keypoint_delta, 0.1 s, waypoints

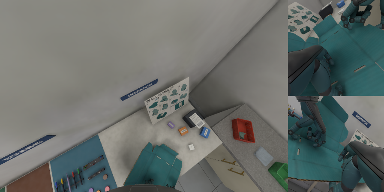R 176 903 -317, -23 88 42, -43 -47 77, 37, tips 15 10 112, 15 82 113, 6 44 74, -10 40 66. L 29 925 -310, 0 100 0, -50 0 -87, 37, tips 14 -11 111, 15 -82 112, 6 -44 74, -10 -40 66. Base. Head 0 66. Camera 929, 0 91 41, 100 0 0

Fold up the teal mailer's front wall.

R495485505498498503503502497t501503499i500501500m500500501r500500501 L498510500501500503498501495t504500502i501503502m500501500r499500500 B500500500 E501500
